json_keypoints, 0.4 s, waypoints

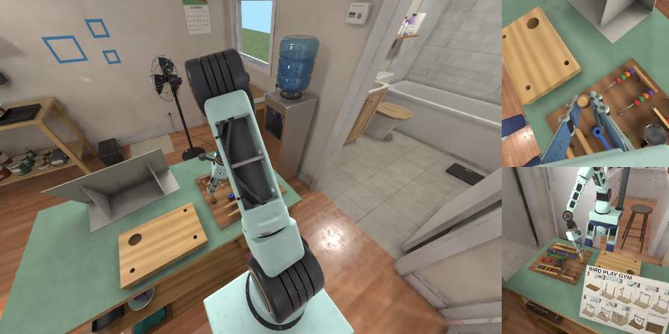R 511 12 117, 12 39 -91, 95 -30 0, 22. Base. Camera -9 94 752, 61 -36 -70, -50 -87 0
{"arm": {"points": [497.1, -35.3, 226.4, 491.2, 18.3, 117.1, 531.8, 5.6, 117.0]}, "base": [0.0, 0.0, 0.000]}

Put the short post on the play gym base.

{"arm": {"points": [505.2, 12.9, 265.6, 497.0, 64.2, 156.3, 527.7, 59.6, 156.3]}, "base": [0.4, -0.5, -0.001]}
